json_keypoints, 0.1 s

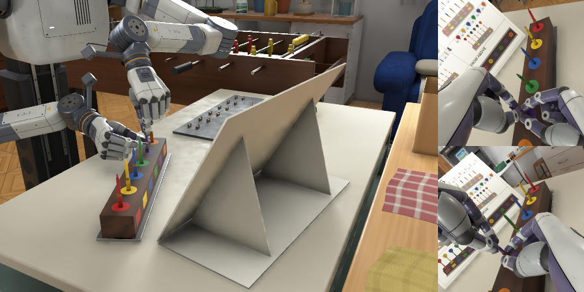R 451 -55 73, 77 58 -27, 60 -80 -1, 0, tips 15 38 125, 16 56 125, 7 46 63, -10 43 56, -22 42 51. L 458 -50 109, 1 0 -100, -94 34 -1, 0, tips 15 -38 124, 16 -54 125, 7 -44 69, -10 -40 61, -21 -40 55. Base. Camera 1149 -628 448, -58 71 -40, 77 63 0
{"right": {"points": [358.7, -124.3, 105.9, 444.7, -46.5, 73.0, 456.7, -62.5, 72.9], "thumb": [15.1, 37.9, 124.7], "index": [16.1, 55.5, 125.1], "middle": [6.8, 45.6, 62.9], "ring": [-10.3, 43.1, 56.2], "little": [-21.9, 41.9, 50.7]}, "left": {"points": [457.5, -49.5, 228.7, 448.7, -46.3, 108.7, 467.5, -53.2, 108.8], "thumb": [14.6, -38.3, 123.6], "index": [16.3, -53.8, 125.2], "middle": [6.6, -43.5, 68.9], "ring": [-9.6, -40.2, 60.9], "little": [-20.9, -39.6, 54.9]}, "base": [0.0, 0.0, 0.000]}

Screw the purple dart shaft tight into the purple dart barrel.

{"right": {"points": [358.7, -124.4, 105.7, 444.6, -46.7, 72.8, 456.7, -62.7, 72.7], "thumb": [16.1, 50.3, 120.6], "index": [18.0, 44.1, 120.8], "middle": [6.8, 44.7, 63.4], "ring": [-10.6, 42.6, 55.8], "little": [-21.5, 41.4, 51.2]}, "left": {"points": [457.8, -49.6, 228.7, 449.6, -45.1, 108.7, 467.1, -54.8, 108.8], "thumb": [16.7, -47.6, 120.7], "index": [18.2, -43.5, 121.6], "middle": [6.6, -43.5, 66.8], "ring": [-9.7, -40.3, 58.6], "little": [-20.7, -39.5, 53.6]}}
